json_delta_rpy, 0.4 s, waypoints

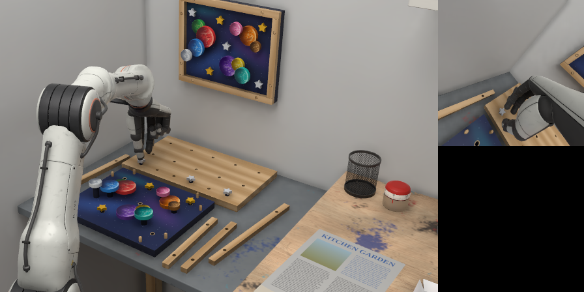R 708 310 80, 0 -1 -100, 91 41 -1, 21, tips 22 45 177, 34 88 178, 8 88 178, -14 57 94, -30 55 84. Base. Camera -470 -688 886, 75 47 -46, 55 -84 3

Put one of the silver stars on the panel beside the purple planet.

{"arm": {"position": {"x": 11.0, "y": 17.1, "z": -23.7}, "rotation": {"roll": 0.5, "pitch": 0.1, "yaw": -0.1}, "thumb": {"thumb_x": 0.2, "thumb_y": 0.1, "thumb_z": 0.0}, "index": {"index_x": 0.0, "index_y": -0.1, "index_z": 0.0}, "middle": {"middle_x": 0.0, "middle_y": -0.1, "middle_z": 0.0}, "ring": {"ring_x": 0.0, "ring_y": 0.0, "ring_z": -0.1}, "little": {"little_x": -0.2, "little_y": 0.2, "little_z": -0.3}}, "base": {"forward": 0.0, "left": 0.1, "turn_left": 0.0}}
